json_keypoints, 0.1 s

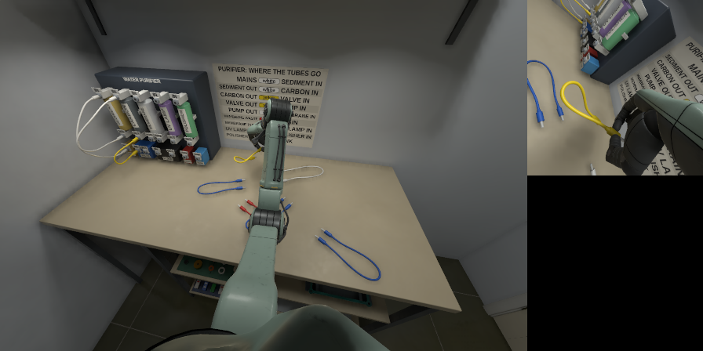R 498 -573 169, -3 -25 -97, 97 -22 3, 1, tips 21 40 129, 25 66 132, 8 54 75, -14 52 67. Base. Head -51 43. Camera 82 -65 626, 46 -57 -68, -78 -62 0
{"arm": {"points": [501.3, -543.6, 285.7, 488.3, -570.7, 169.1, 508.3, -575.3, 169.7], "thumb": [20.7, 40.3, 128.9], "index": [25.5, 66.2, 132.0], "middle": [7.8, 53.7, 75.4], "ring": [-14.2, 52.2, 66.7]}, "base": [0.0, 0.0, 0.000], "head": [-0.897, 0.749]}

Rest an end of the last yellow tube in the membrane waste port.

{"arm": {"points": [501.3, -543.6, 285.8, 488.6, -570.7, 169.2, 508.1, -575.2, 169.8], "thumb": [23.0, 47.7, 126.4], "index": [26.5, 58.2, 127.7], "middle": [7.8, 53.8, 75.3], "ring": [-14.3, 52.2, 66.6]}, "base": [-7.3, 0.0, 0.015]}
